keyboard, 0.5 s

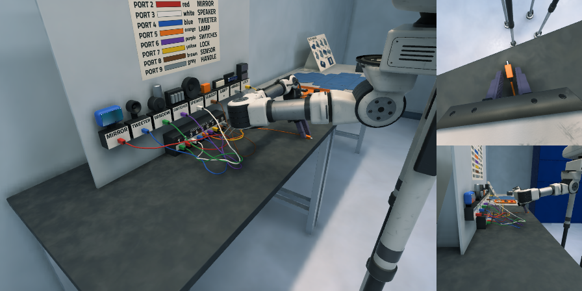R 353 479 979, 33 88 -34, -72 0 -70, 27. Base. Camera 497, -2 47 88, 100 4 0

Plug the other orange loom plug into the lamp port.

> r5 x27
